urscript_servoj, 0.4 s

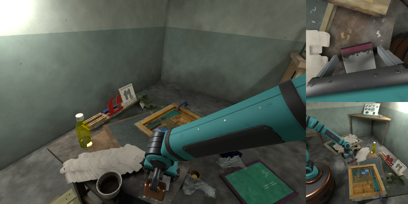R joints -9 6 131 -26 39 -89, 601 20 16, 14 -26 -96, -88 -47 0, 110. Camera 395 325 569, 57 -64 -52, -72 -69 6
servoj([-0.1524, 0.1082, 2.2931, -0.4538, 0.6854, -1.5610])
rq_move(0)

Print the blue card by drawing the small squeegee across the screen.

servoj([-0.1497, 0.1106, 2.2944, -0.4565, 0.6813, -1.5617])
